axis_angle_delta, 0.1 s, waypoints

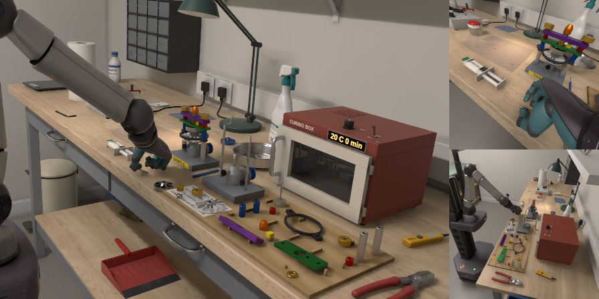R 478 147 7, -11 41 -91, 97 26 0, 6, tips 17 32 107, 18 62 108, 6 43 74, -10 40 66, -21 39 60. Base. Camera -73 -907 456, 58 75 -31, 80 -59 7

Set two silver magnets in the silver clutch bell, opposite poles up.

position: 0.1 0.1 -0.9; rotation: 0.11 -0.15 -0.98 0.3; gripper: 0.6; thumb: 0.0 -0.1 0.0; index: 0.0 -0.1 0.0; middle: -0.1 0.0 0.0; ring: 0.0 0.0 0.0; little: 0.1 0.0 0.0
base: 0.1 0.0 0.0
